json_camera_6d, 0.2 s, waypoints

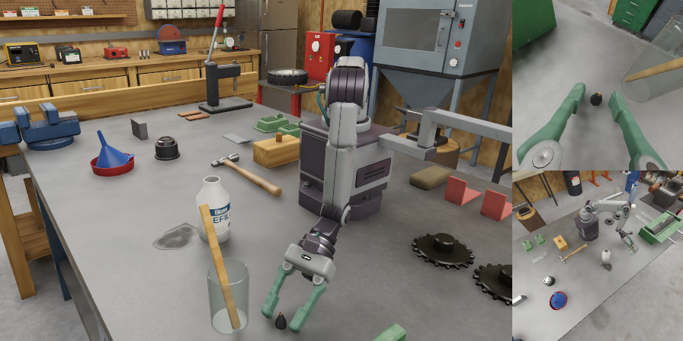R 46 251 668, -50 78 -37, -80 -24 56, 40. Camera 519, 0 -91 -40
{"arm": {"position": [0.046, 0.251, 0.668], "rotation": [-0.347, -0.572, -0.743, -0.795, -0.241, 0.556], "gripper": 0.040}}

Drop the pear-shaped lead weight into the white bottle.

{"arm": {"position": [0.046, 0.251, 0.668], "rotation": [-0.345, -0.571, -0.745, -0.798, -0.240, 0.554], "gripper": 0.009}}
